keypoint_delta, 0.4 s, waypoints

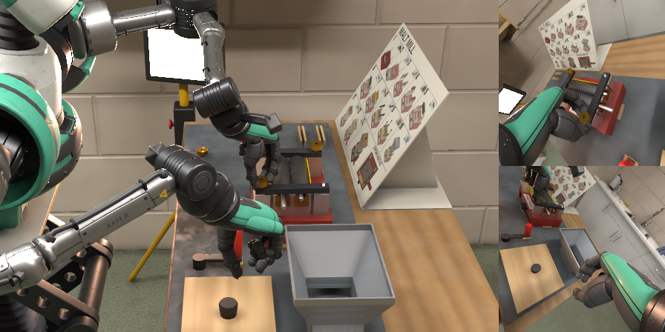R -2 655 883, 0 100 0, 80 0 60, 18, tips 15 31 124, 23 63 125, 6 64 125, -10 40 66, -21 39 60. L 22 711 1225, 0 100 -2, -60 -1 -80, 20, tips 15 -30 124, 24 -65 126, 7 -65 125, -10 -40 65, -21 -39 59. Base. Camera 858, 0 49 87, 100 0 0

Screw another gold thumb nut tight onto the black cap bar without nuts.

R500500500496501497504501502t500501500r500500500l499500500 L501501501500501526497500472t501486495i498511497m499507498r500500496l501499496 B500500500
